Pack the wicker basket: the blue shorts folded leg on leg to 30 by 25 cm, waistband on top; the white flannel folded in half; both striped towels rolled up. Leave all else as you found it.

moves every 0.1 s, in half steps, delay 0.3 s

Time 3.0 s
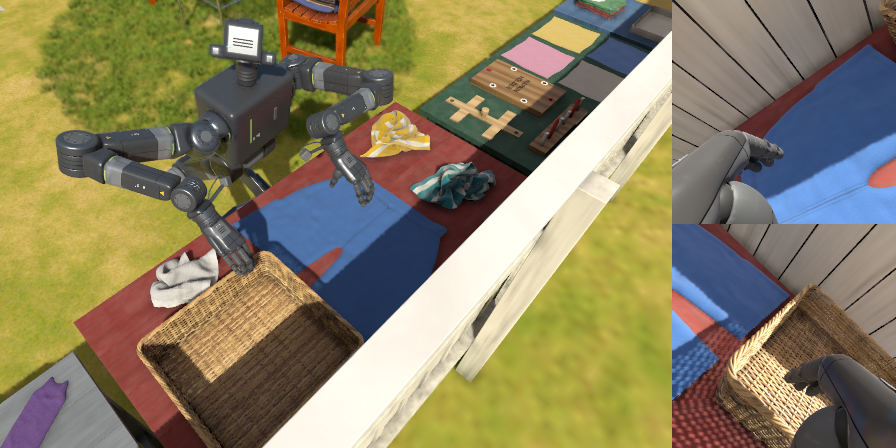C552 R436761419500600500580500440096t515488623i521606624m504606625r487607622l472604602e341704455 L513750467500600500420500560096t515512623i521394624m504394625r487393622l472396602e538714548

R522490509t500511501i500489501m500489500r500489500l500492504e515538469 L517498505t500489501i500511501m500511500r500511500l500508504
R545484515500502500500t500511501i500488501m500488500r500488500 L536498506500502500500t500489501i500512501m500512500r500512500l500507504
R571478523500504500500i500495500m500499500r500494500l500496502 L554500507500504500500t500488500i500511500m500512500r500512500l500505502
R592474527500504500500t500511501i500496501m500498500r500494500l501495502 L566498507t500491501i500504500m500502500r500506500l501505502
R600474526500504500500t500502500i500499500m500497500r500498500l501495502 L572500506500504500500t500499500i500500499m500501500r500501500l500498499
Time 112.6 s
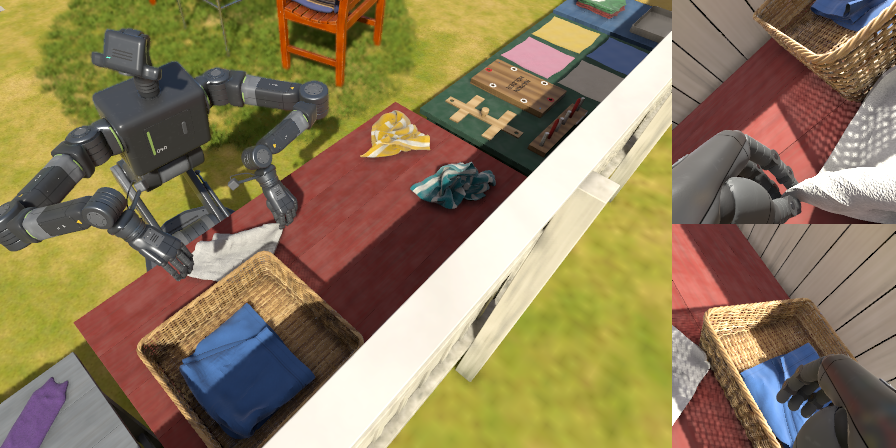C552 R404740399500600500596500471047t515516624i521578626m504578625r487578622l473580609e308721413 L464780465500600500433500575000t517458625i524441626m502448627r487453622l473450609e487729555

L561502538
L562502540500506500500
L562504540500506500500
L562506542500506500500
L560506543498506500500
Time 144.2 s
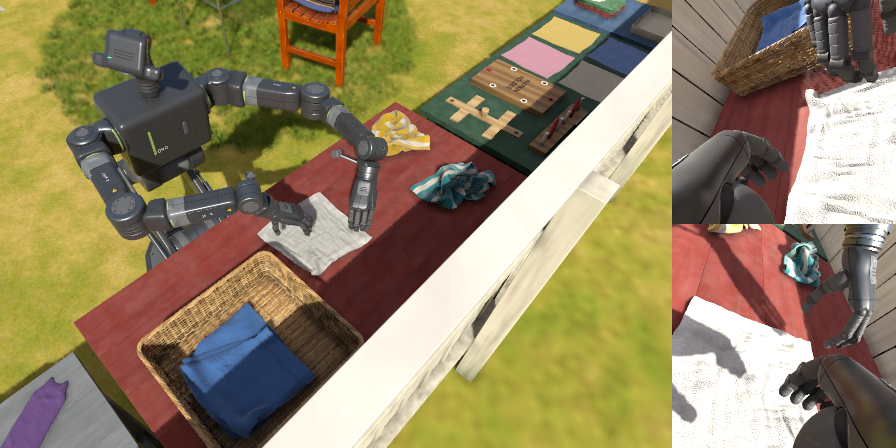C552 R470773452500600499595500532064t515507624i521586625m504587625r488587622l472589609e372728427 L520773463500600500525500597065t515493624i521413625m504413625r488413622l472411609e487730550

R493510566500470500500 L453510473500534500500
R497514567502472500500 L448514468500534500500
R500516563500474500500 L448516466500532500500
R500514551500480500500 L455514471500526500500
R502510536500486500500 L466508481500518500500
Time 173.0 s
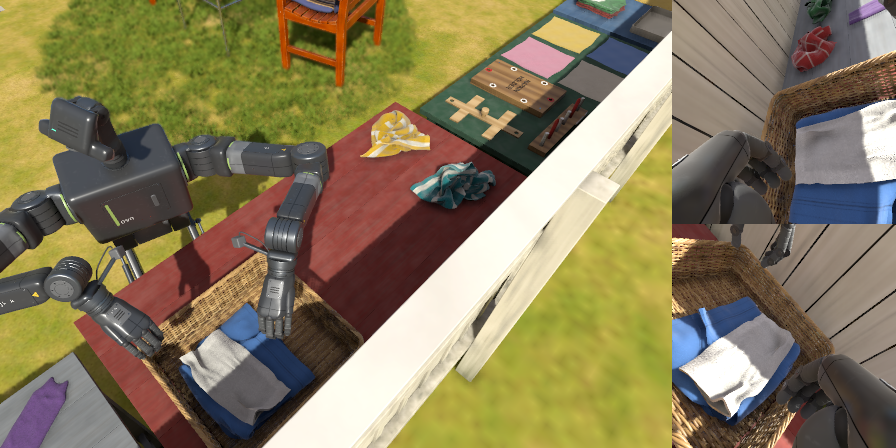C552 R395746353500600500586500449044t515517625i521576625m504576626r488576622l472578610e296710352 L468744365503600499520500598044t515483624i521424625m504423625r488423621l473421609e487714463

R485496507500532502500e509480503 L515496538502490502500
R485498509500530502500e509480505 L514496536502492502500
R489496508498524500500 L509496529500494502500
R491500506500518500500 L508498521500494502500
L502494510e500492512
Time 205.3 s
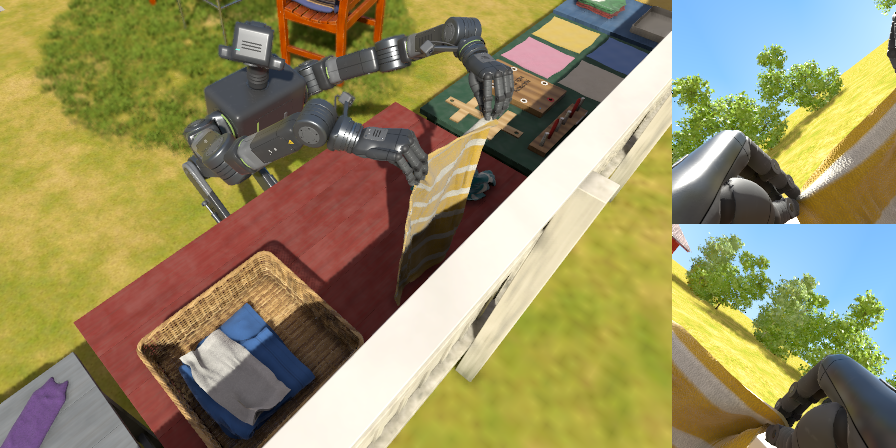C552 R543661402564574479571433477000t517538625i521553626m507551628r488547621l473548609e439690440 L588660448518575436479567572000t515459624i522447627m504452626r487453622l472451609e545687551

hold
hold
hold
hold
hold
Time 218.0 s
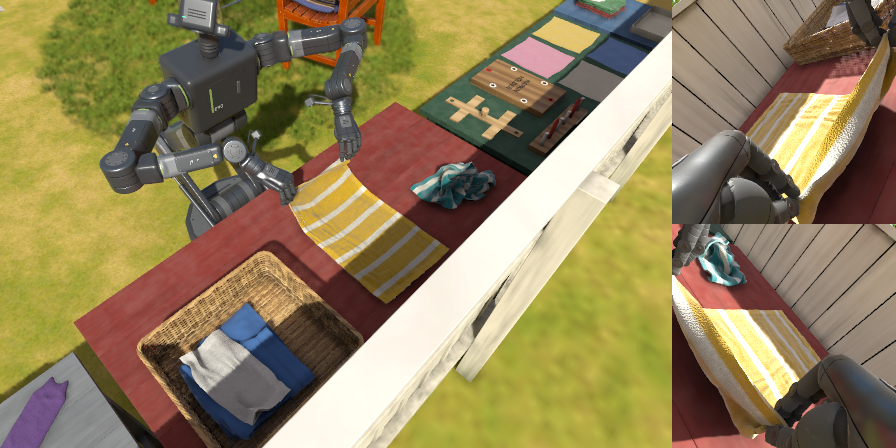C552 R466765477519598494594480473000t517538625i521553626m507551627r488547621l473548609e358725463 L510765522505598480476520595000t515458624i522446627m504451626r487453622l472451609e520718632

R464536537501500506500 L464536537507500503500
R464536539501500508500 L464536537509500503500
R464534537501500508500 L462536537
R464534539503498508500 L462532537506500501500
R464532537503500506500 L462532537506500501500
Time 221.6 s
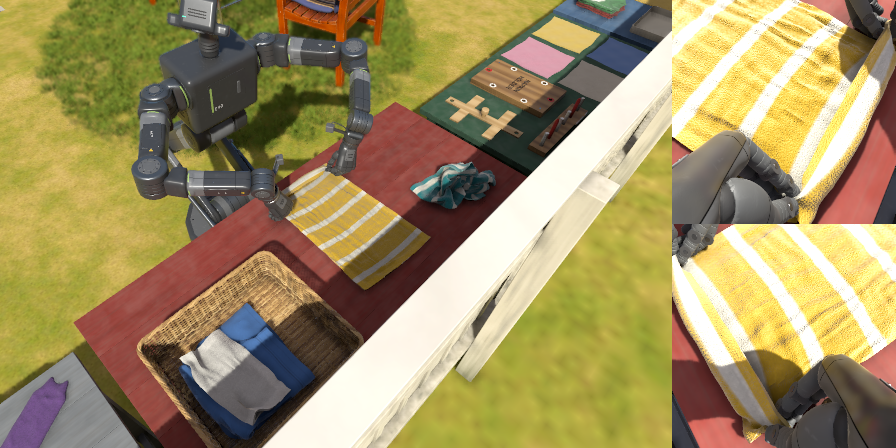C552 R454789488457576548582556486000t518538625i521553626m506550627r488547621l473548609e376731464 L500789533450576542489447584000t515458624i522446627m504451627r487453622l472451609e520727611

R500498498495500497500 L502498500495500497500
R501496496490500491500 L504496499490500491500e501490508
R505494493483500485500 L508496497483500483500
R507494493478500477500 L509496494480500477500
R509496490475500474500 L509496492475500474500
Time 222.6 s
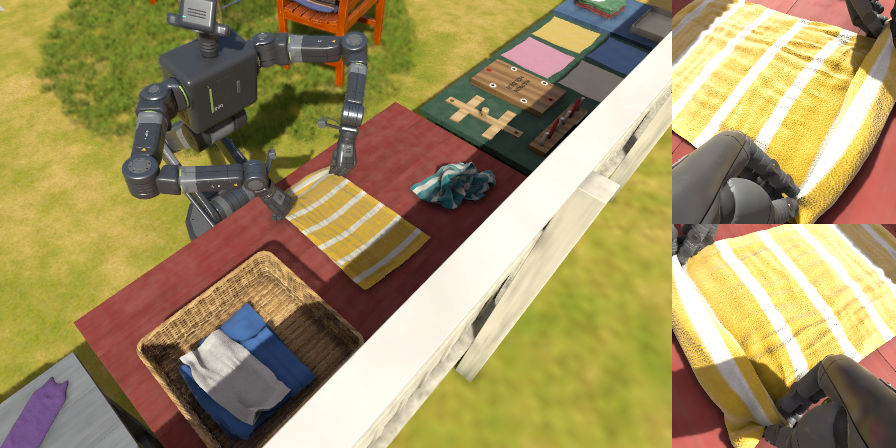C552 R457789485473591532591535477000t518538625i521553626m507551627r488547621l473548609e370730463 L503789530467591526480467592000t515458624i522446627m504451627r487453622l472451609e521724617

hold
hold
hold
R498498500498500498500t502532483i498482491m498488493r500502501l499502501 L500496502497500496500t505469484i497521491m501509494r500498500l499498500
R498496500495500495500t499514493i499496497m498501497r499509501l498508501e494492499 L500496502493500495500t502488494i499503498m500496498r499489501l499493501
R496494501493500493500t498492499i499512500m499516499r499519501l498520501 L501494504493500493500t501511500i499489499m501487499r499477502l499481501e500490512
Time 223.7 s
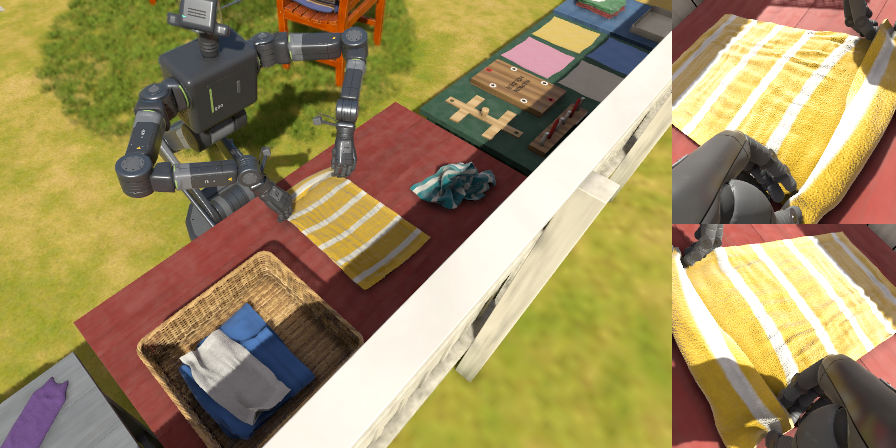C552 R457789484482596523594523474026t515526624i521568626m504566625r487567622l472570610e365728463 L504788530476596516478478595027t515475625i521431626m504434625r487433622l472430610e521722622

R493494495493500493500t500501500i500499500 L503494508493500493500
R493494495493500493500 L503494508493500493500
R491494495493500493500 L504494510493500493500
R489496494493500493500 L506494511493500493500
R484496489493500493500 L509496517493500493500
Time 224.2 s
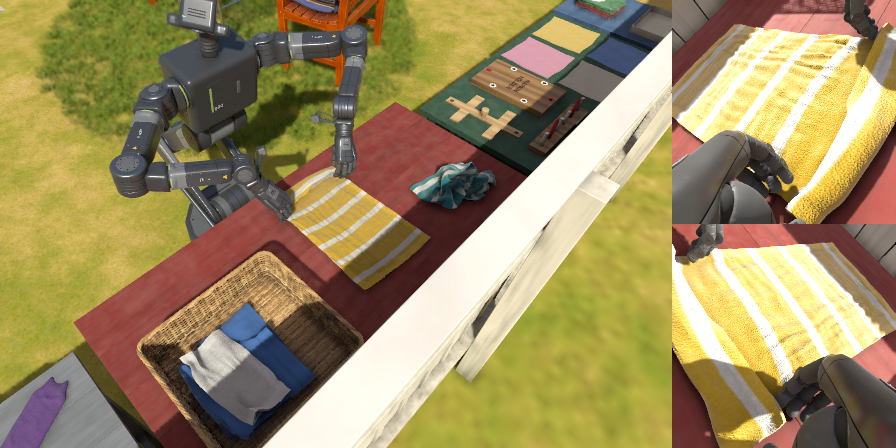C552 R456788483487598518595517473034t515522624i521571625m504571625r488572621l473573609e363728463 L505788530481598511477484596034t515478625i521429625m504429625r488428622l473427609e521722625

R479496485493500493500 L514496520493500493500
R475494482495500493500 L516496524493500493500
R475494484495500493500 L518494525495500493500
R482496489 L511496518
R491498495498500498500
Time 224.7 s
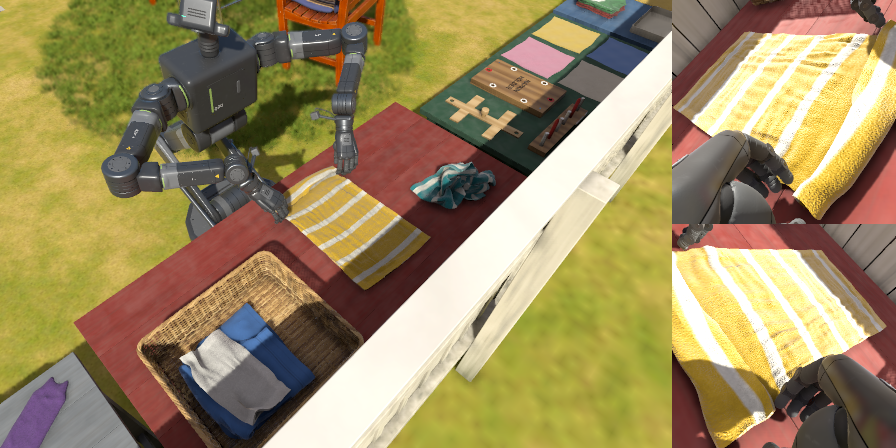C552 R453787480493599512596510473033t515523624i521571625m504571625r488572621l473574609e357729463 L508787534487599506476491597034t515478625i521429625m504429625r488428622l473427609e521723630

hold
hold
hold
R499486508496502499500t500494500i500506500m500506500r500506500l500506500 L494486503497496496500t500505500i500495500m500495500r500495500l500495500
R498474514493504497500t500488500i500511500m500512500r500511500l500511500 L490474502497494492500t500510500i500490500m500490500r500490500l500489500
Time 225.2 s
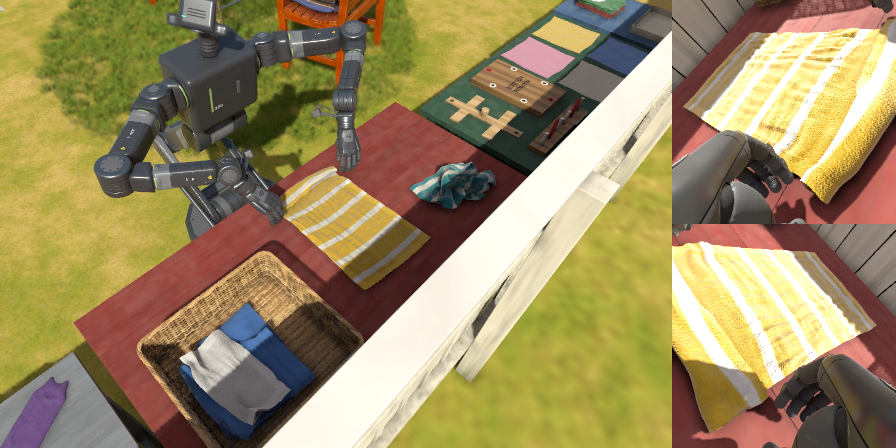C552 R450787478496599510596507472033t515523624i521571625m504571625r488572621l473574609e352729463 L510787536489599504476494597034t515478625i521429625m504429625r488428622l473427609e520723635

R500462524489508496500t500487500i500512500m500512500r500512500l501509500 L482462499496490488500t500512500i500488500m500488500r500488500l500487500
R503458532485510494500 L473460496495486485500
R513468542482512489500l500504500 L462470490491482481500l500497500e501482482
R522484549481512485500 L455484483485482480500e500490465
R530498558481514481500e556504497 L447496472481482481500t500501500
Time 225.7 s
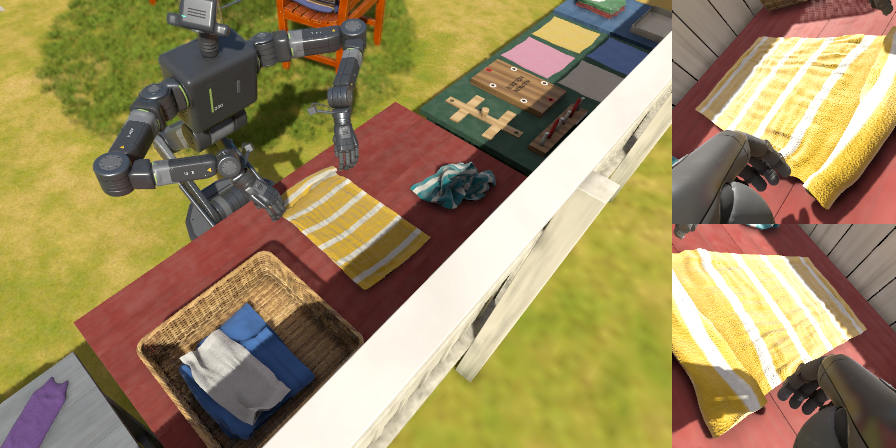C552 R450783480498600505595504469056t515511624i521582625m504583625r487583621l473584609e352728463 L508782536494600502471497596055t515488625i521418626m504418626r488417622l472414609e520722635

R535500565481514481500 L441498463479482481500
R535502563482514479500 L443500465479482481500
R527506552482514479500 L453506471479482481500
R516516532485510480500 L471516483479486483500
R507526515485506484500 L487528492484492487500
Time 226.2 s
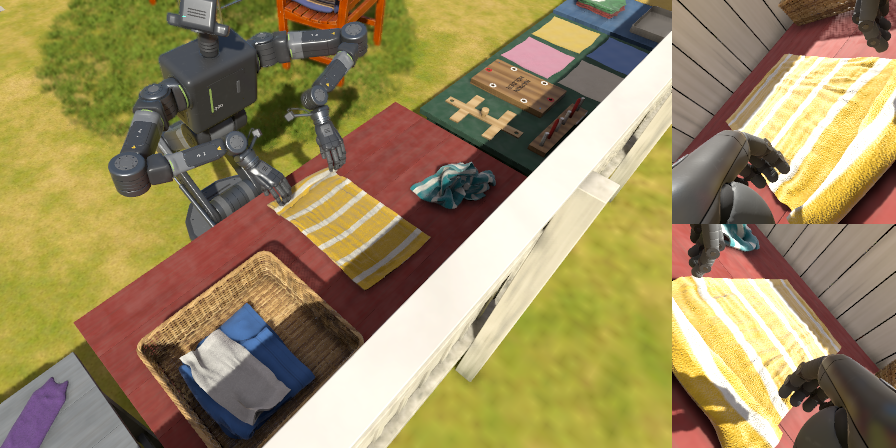C552 R457780492511599489590485459060t515509624i521584625m504584625r487585621l473587609e362727463 L497780529511599489458515590060t515491625i521416626m504416625r488415622l472413609e521720626

R500534502490502488500 L498534498488498490500
R498532502492500491500 L500532500493500493500
R498520500 L500518500e499512496
hold
hold
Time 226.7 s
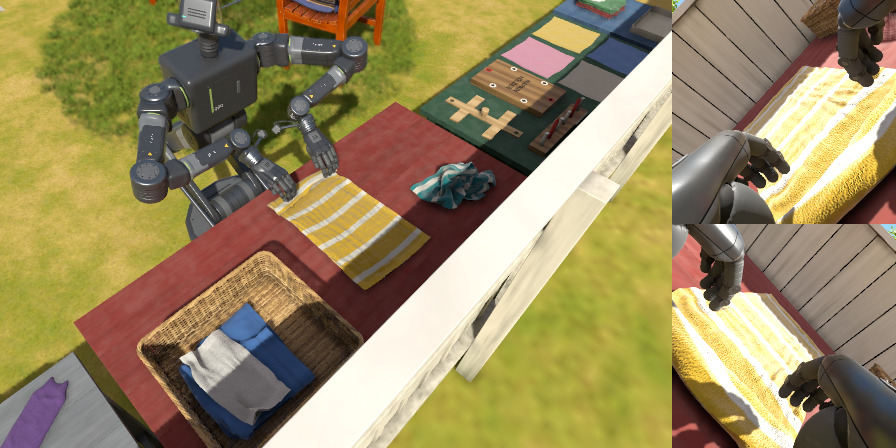C552 R461785497524594477584468456060t515509624i521584625m504584625r487585621l473587609e373735464 L493785525524594477454532583060t515491625i521416626m504416625r488415622l472413609e521728616

hold
R498502500 L498502502
R498504500 L498506502
R498508500 L498508502
R500506502e504498499 L500506502
R500504502
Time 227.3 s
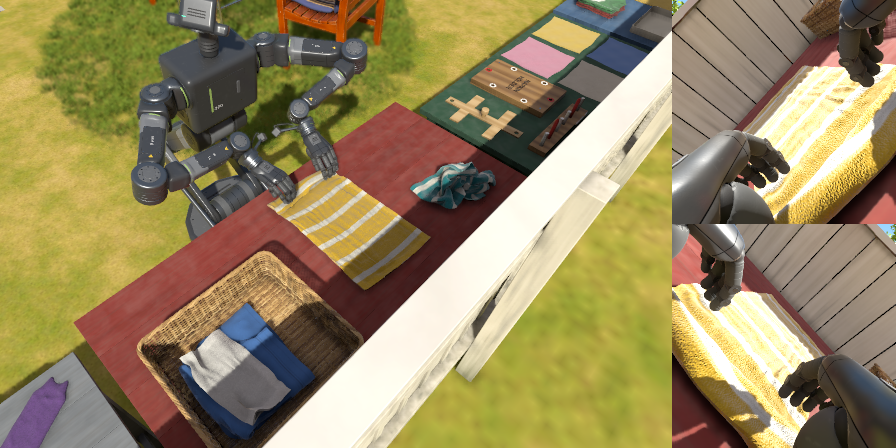C552 R461787497525594476584467457060t515509624i521584625m504584625r487585621l473587609e372738464 L493787525524594476454533583060t515491625i521416626m504416625r488415622l472413609e521730615

L500500502
hold
L498498500
hold
Rt500506500i500494500m500495500r500495500l500496500 Lt500495500i500505500m500505500r500505500l500506500
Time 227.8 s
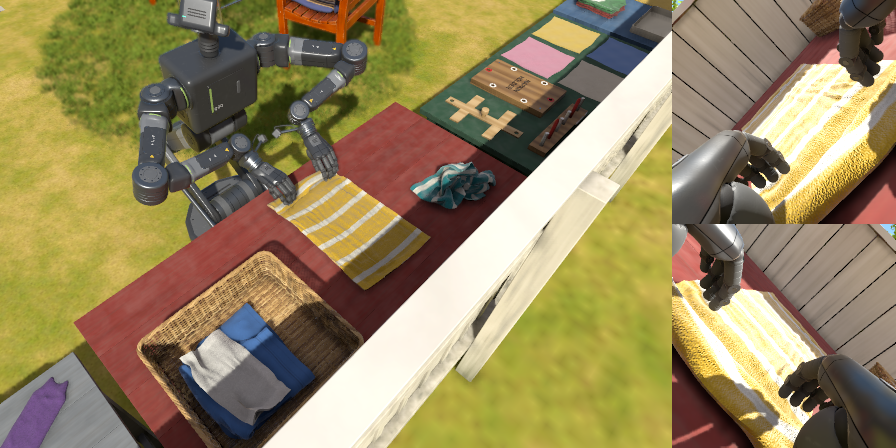C552 R461789497525594476584467457060t515509624i521584625m504584625r487585621l473587609e373738464 L493789526524594476454533583060t515491625i521416626m504416625r488415622l472413609e521731615

R498500500 L498500500
Ri500494500m500495500r500495500l500496500 Li500505500m500505500r500505499l500505500
Rt500504500i500495500m500495500r500495500l500496500 Lt500496500i500505500m500505500r500505499l500505500
Rt500504500i500495500m500495500r500495500l500496500 L500498502t500496500i500505500m500505500r500505500l500505500
Rt500504500i500496500m500495500r500495500l500496500 Lt500496500i500505500m500505500r500505500l500505500
Rt500504500i500496500m500495500r500495500l500496500 Lt500496500i500506500m500505500r500505500l500505500
Rt500504500i500496500m500495500r500495500l500496500 Lt500496500i500506500m500505500r500505500l500505500
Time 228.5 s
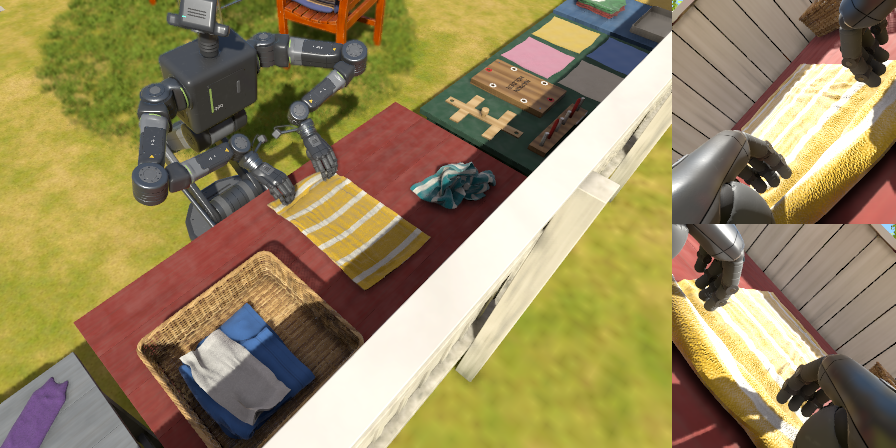C552 R461789497525594476584467457046t515516624i521576625m504577625r488578621l473581609e372738464 L493789525524594476454533583047t515485625i521423626m504423626r488423621l472422609e521731615

Rt500504500i500496500m500495500r500496500l500496500 Lt500495500i500506500m500505500r500505500l500505500
Rt500504500i500496500m500495500r500496500l500496500 Lt500495500i500506500m500505500r500505500l500505500
Rt500505500i500496500m500495500r500496500l500496500 Lt500495500i500506500m500506500r500505500l500505500
Rt500505500i500496500m500495500r500496500l500496500 Lt500495500i500506500m500506500r500505500l500505500
Rt500505500i500496500m500495500r500496500l500496500 Lt500494500i500506500m500506500r500505500l500505500
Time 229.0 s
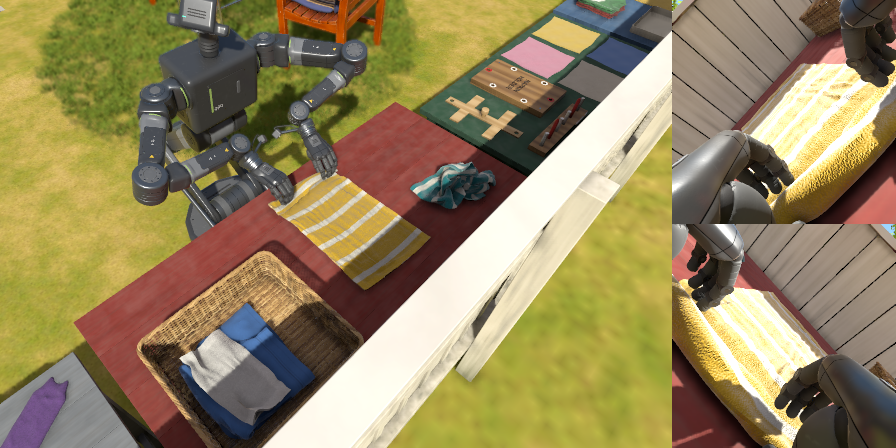C552 R461789497525594476584467457032t515522625i521569625m504568625r488570621l473574609e372738464 L493789526524594476454533583031t515478625i521433626m504432626r488431621l472430609e521731615

Rt500505500i500496500m500495500r500496500l500495500 Lt500494500i500506500m500506500r500505500l500505500
Rt500505500i500496500m500495500r500496500l500495500 Lt500494500i500506500m500506500r500505500l500505500
Rt500505500i500496500m500495500r500496500l500495500 Lt500494500i500506500m500506500r500505500l500505500
Rt500505500i500496500m500495500r500496500l500494500 Lt500494500i500507500m500506500r500505500l500505500
Rt500505500i500496500m500495500r500496500l500494500 Lt500494499i500507499m500506499r500505500l500505500
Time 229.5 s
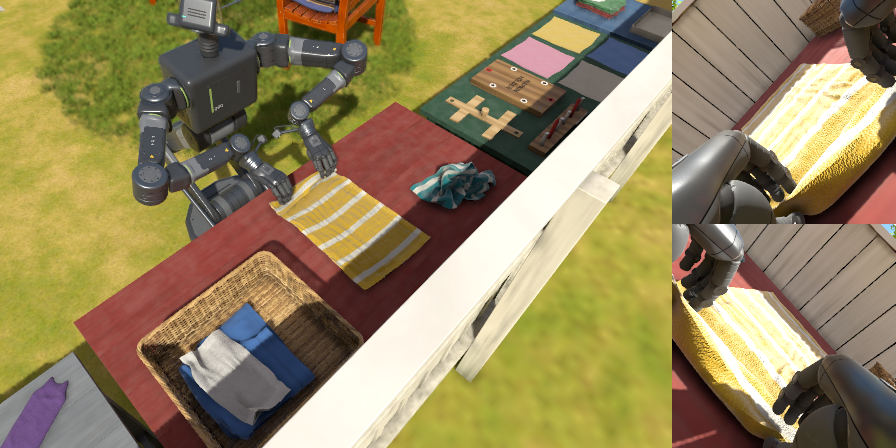C552 R461789497525594476584467457019t515528625i521563625m504561625r488564621l473567609e372738464 L493789526524594476454533583015t515471625i521441626m504440626r488439621l472438609e521731615

Rt500505500i500496500m500495500r500496500l500494500 Lt500493499i500508498m500506499r500505500l500505500
Rt500505500i500496500m500495500r500496500l500494500 Lt500493499m500506499r500505500l501505500
Rt499506500i500495500m500494500r500495500l500494500 Lt500498499m500505500r500505500l501505500
Rt499506500i500495500m500494500r500495500l500494500 Lt501484495i498510497m501504498r500506500l500505500
Rt499508499i500494500r500495500l500494500 Lt503469488i497517493m501508496l500503500
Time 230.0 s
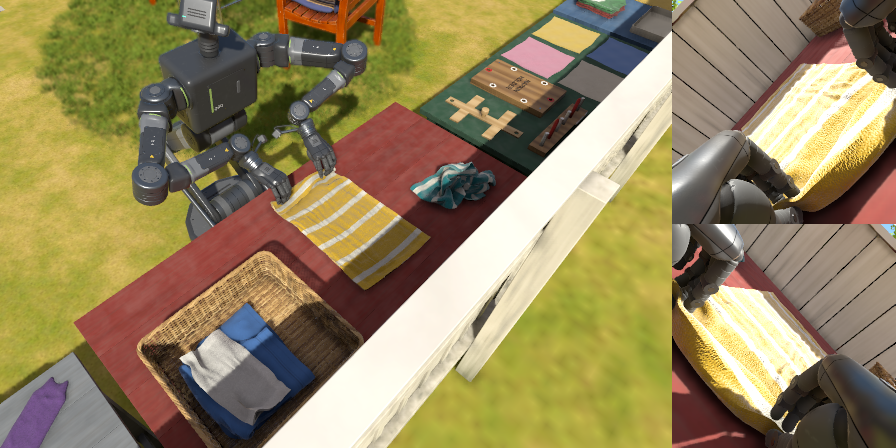C552 R461789497525594476584467457005t516535625i521557625m504553626r488558621l472558610e372738464 L493789526524594476454533583003t515466625i522448626m504448626r488446622l472446609e521731615

Rt500505499i500493499r500495500 Lt505459480i497522489m501510493
Ri500492498r500495500
Rt501520493i499490496m501493496 Lt504460480i496523489m502510494
Rt503534485i498484493m502490494 Lt505461480
Rt505544477i497479489m502487492
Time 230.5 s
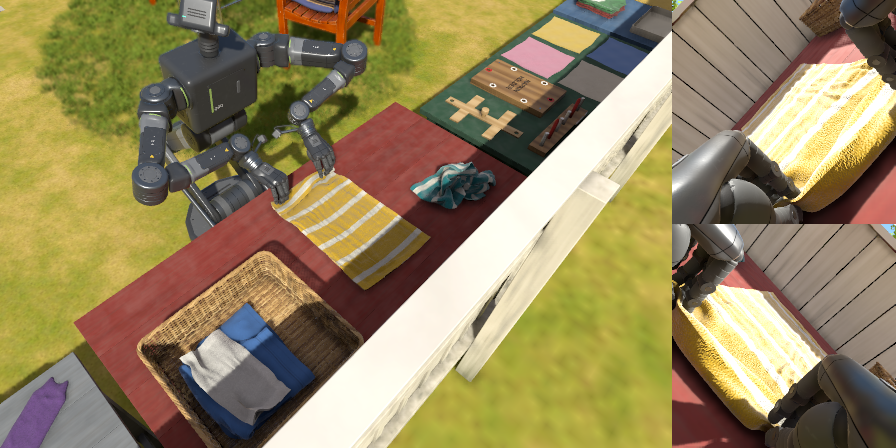C552 R461789497525594476584467457001t516535626i522553626m503550627r487550622l472550610e372738464 L493789526524594476454533583000t515465625i522449626m503451625r488453622l472451609e521731615

Rt504543478
R500500502i495479490
R500500500 L500500500
R500500500
R500500500i499477489
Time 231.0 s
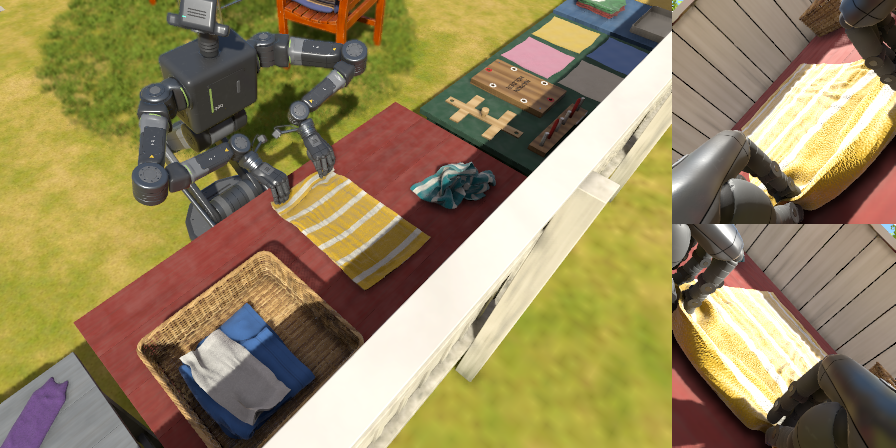C552 R461789497525594476584467457000t516537626i522553626m504550627r488547622l472549610e372738464 L493789526524594476454533583000t517464625i523448626m508450625r488453622l472451609e521731615

R500500500 L498500500
R500500500
R500500500 L500502500
hold
R500502500
L498500500
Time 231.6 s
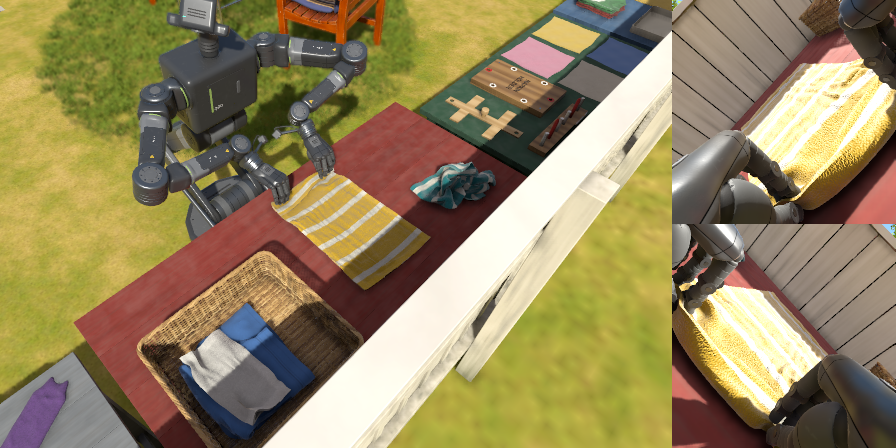C552 R461790497525594476584467457000t515538626i520554626m504550627r488547622l472549610e372738464 L493790525524594476454533583000t517464625i523448626m508450625r488453622l472451609e521731615

L498502500
R500500500 L500502500
R500502500
L500502500
R500502500
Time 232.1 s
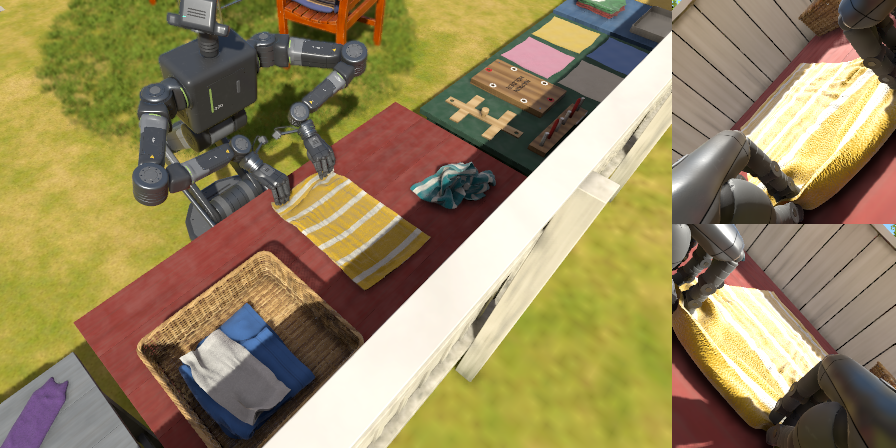C552 R461790497525594476584467457000t515538626i521554626m503550627r488547622l472549610e372739464 L493790525524594476454533583000t517464625i523449626m508450625r488453622l472451609e521732615

R500502500 L500502500
R500504500 L500502500
hold
hold
hold
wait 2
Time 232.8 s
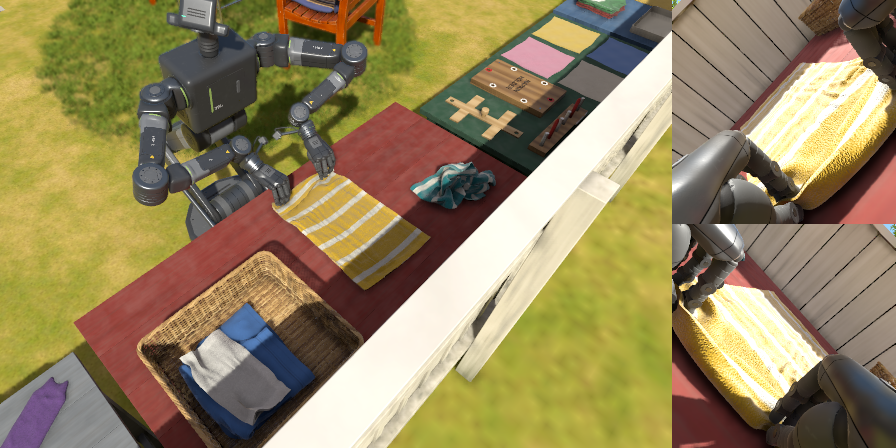C552 R462790497525594476584467457000t515538626i521554626m503550627r488547622l472549610e372739464 L493790525524594476454533583000t517464625i523449626m508450625r488453622l472451609e521732615

hold
R500498500503500504500 L500500500502500502500
R500494500505500507500 L502496500505500505500
R504488497510500511500 L504490497510500511500
R503484495514500514500 L506484497514500514500
R505478493517500517500 L505480495517500517500e500462498
R505478493517500519500 L503480495519500517500
R507480495519500519500e508466501 L505482495519500519500
R507484495519500517500 L505484495517500519500
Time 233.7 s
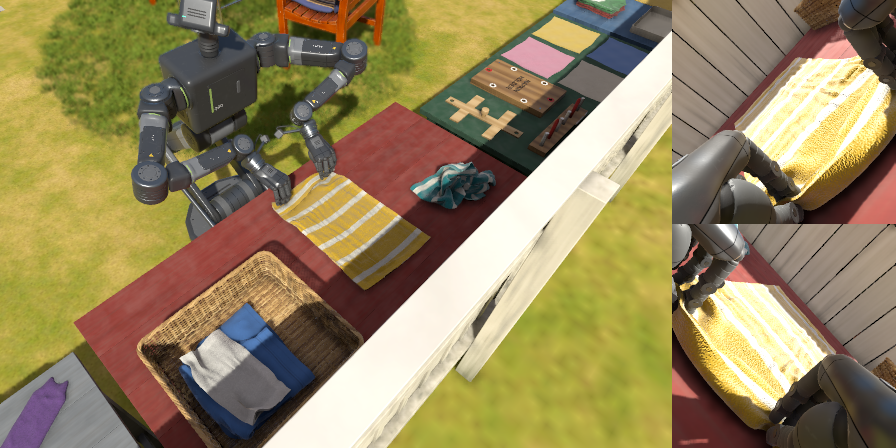C552 R462789496519597482586475455000t515538626i521554626m503550627r488547622l472549610e373736464 L494789525519597482452525584000t517464625i523449626m508450625r488453622l472451609e521729615

R507484493519500517500 L507486493517500519500
R507486493517500519500 L505488493519500519500
R509488490517500519500 L507490493519500517500
R511488490517500517500 L509490492517500517500
R512490490519500517500 L511492492517500517500
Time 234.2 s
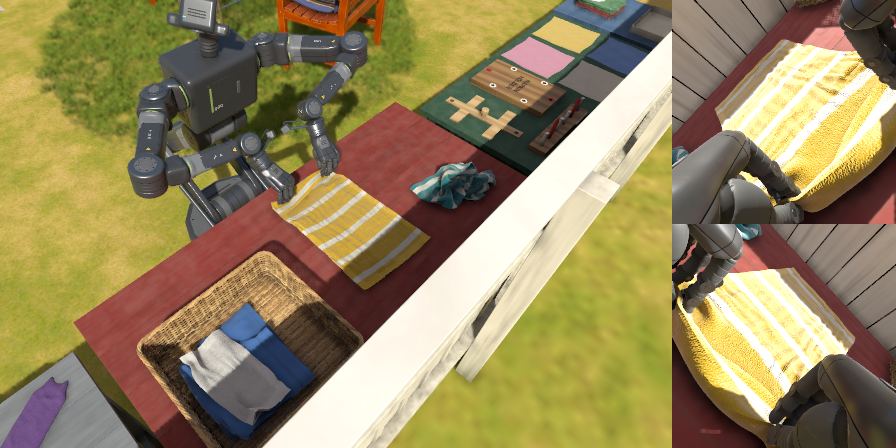C552 R463785495502600498588498453000t515538626i521554626m504550627r488547622l472549610e374729464 L495786524502600498450502586000t517464625i523449626m508450625r488453622l472451609e520721613

R512492490519500517500 L509492490517500519500
R512494488517500517500 L509494490517500519500
R510494488515500518500 L509496490517500517500
R509496492513500514500 L507496493514500514500
R505496495510500509500 L503498495510502509500
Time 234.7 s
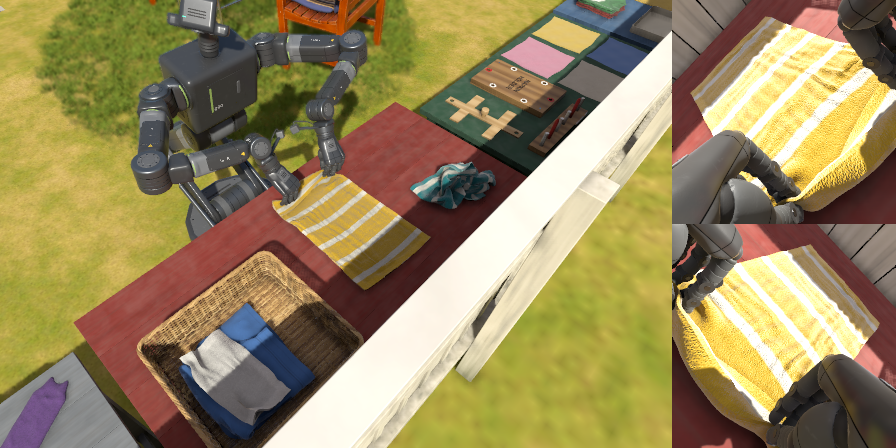C552 R466783493486598514587518454000t515538626i521554626m504550627r488547622l472549610e379727464 L496784522486598513451482585000t517465625i523449626m508451625r488453622l472451609e519720610

R502498498 Le499498494
R500498500502500502500e504494501
Re504494501 L498496500500500500500
hold
L500500502
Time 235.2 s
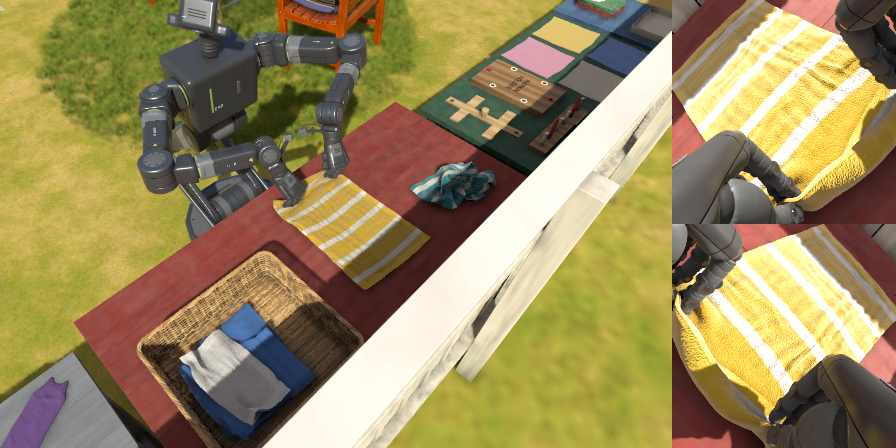C552 R467783491478595521585529456000t515538626i521554626m504550627r488547622l472549610e381727465 L498784521478595521454471584000t517465625i523449626m508451625r488453622l472451609e519720607

hold
hold
L500500502
hold
hold
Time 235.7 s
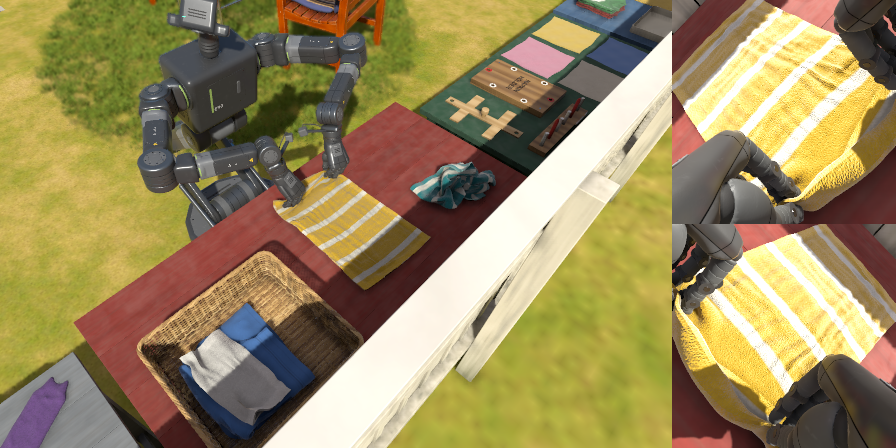C552 R467783491478595522585530457000t515538626i521554626m504550627r488547622l472549610e382726465 L498784521478595521454471584000t517465625i523449626m508451625r488453622l472451609e519719607

L500498502
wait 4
R502498498503500504500 L502498498503500504500
R507498493505500507500 L507498493507500507500
R514500486512500512500 L514498486512500512500
R519500481517500515500 L519498483517500515500
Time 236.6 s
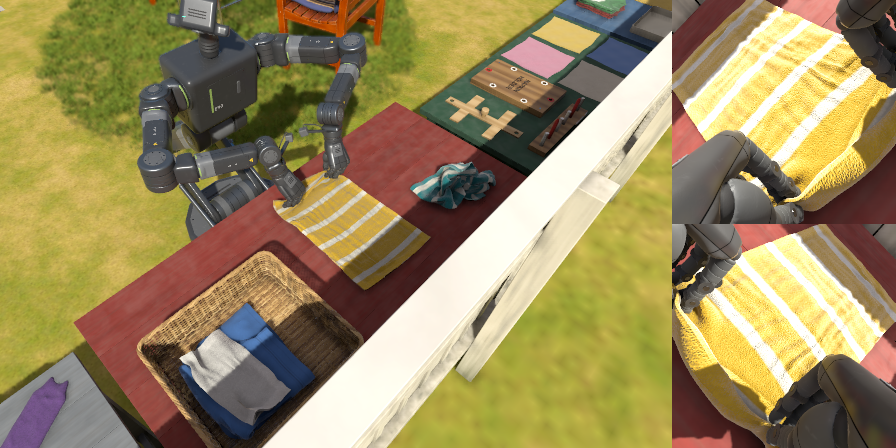C552 R467783491478595522585530457000t515538626i521554626m504550627r488547622l472549610e382726465 L498784521478595521454470584000t517465625i523449626m508451625r488453622l472451609e519719607

R521500478519500519500 L521500478519498519500
R523500480520500521500 L521500478520500521500
R521506480520500521500 L521504478520500521500
R521510480520500521500 L521506480520500521500
R521516480519500519500 L519514481521500519500
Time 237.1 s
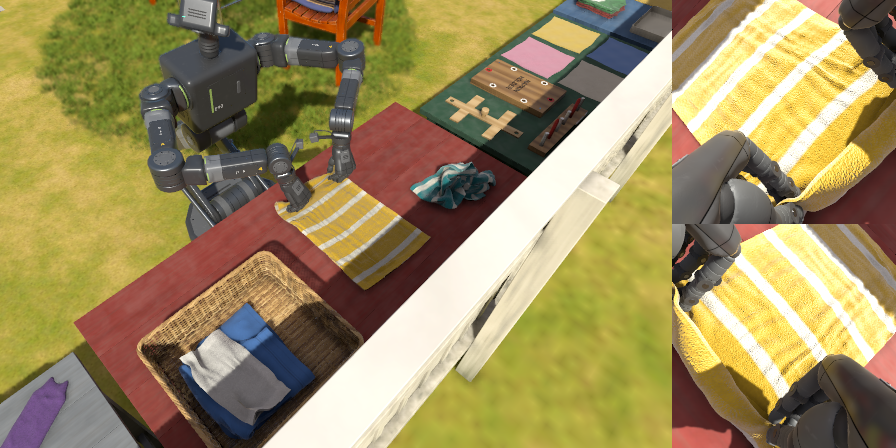C552 R471783487465587534579547462000t515538626i521554626m504550626r488547622l472549610e390727468 L502784517465587534459453578000t517465625i523449626m508451625r488453622l472451609e516722598

R519520483517500517500 L517518483519500519500
R514520486514500514500 L514518486514500514500
R509514490510500511500 L509512490510500511500
L503504495
hold
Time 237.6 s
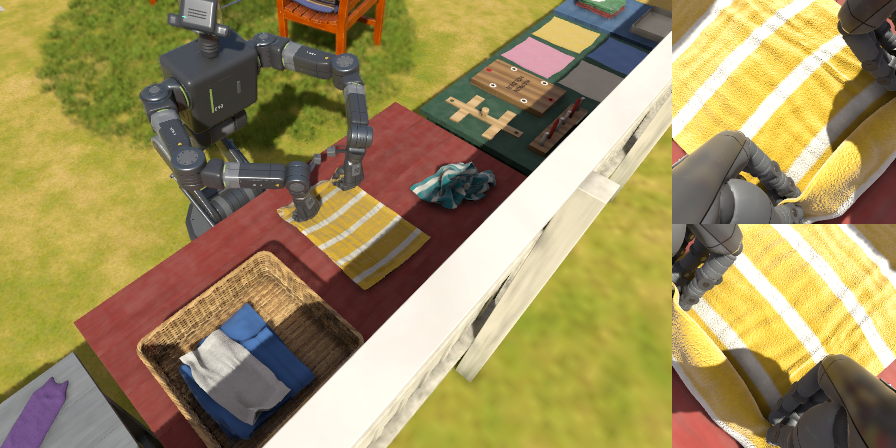C552 R475786483453575546571563470000t515538626i521554626m504549626r488547622l472549610e401731473 L506787513452575546467437570000t517465625i522449626m508451624r488453622l472451609e512727587

R498498500500500500500
hold
hold
hold
hold
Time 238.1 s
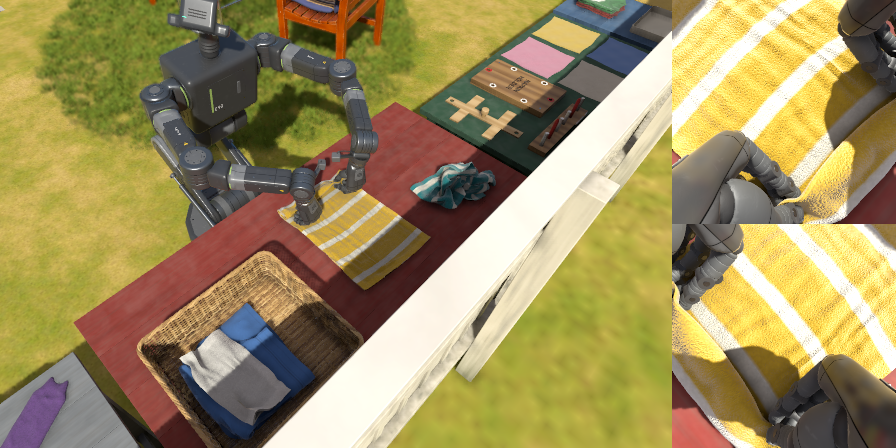C552 R476788482450572548569567472000t515538626i521554626m504549626r488547622l472549610e405733475 L507788512450572548469433568000t517465625i522449626m508451624r488453622l472451609e510729582

R498496502
L496496503
hold
L496496503
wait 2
R500496500497500496500t504536481i499480491m501490494r500502500l500502500 L500496500498500498500t503465483i497519491m497508496r500498500l499498500
R502496498495500495500t502516492i500497498m500503498r499512501l499508501 L502494498495500495500t500484493i498501499m497496499r500492500l498492501
R503492495490500489500t500492498i501509499m501514500r499521501l499519501 L504492497490500489500t499507499i499486501m498482502r499482501l498480501e506486509
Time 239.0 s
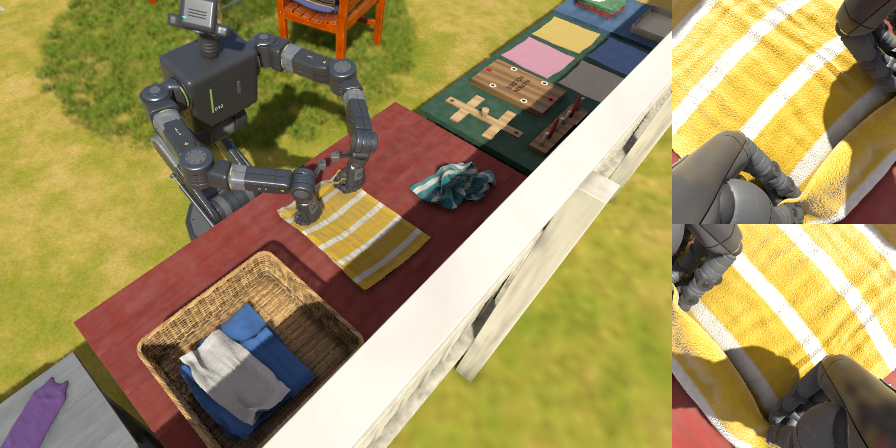C552 R476788482450572548569567472000t515538626i521554626m504549626r488547622l472549610e405733475 L507788512450572548469434568000t517465625i522449626m508451624r488453622l472451609e510729583

R505492495486500486500t501478501i501515499m500523502r500525501l500520500 L505492495487500486500t499516500i500484499m499477502r500480501l500479500
R505490495483500485500t500476503i500514500m501518501r501514499l501513499 L507490495483500485500t500518500i500481498m499480500r500487500l501487499
R505492495483500485500i500511500m501511499r501506499l502507499 L507492493483500485500t500511500i500488499m499491499r501491499l501492499
R507492495483500483500l501505499 L507492495483500483500t500503500i500495500m500498500r500494499l501496499
R507494493483500483500m500502500e476488488 L507494493483500483500m500501500
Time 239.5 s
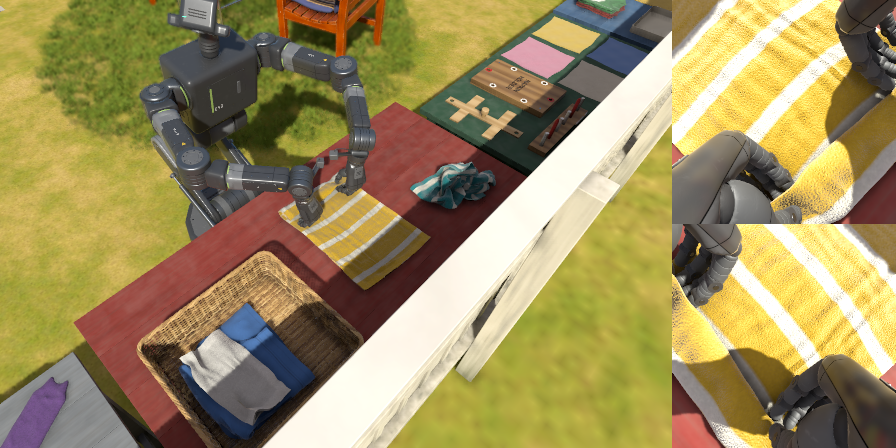C552 R477787481454577544573561468012t516535623i521562626m503562626r487567623l471566611e403731474 L508787511455577544466439571018t515469624i521438626m505435626r487437622l470433610e511727585

R505496495483500483500 L507494493483500483500t500499500
R505496495483500483500 L507496493483500483500
R505496495483500483500 L507496493483500483500
R505496493483500483500 L505498495483500483500e507490519
R503498495483500483500 L507498495481500483500
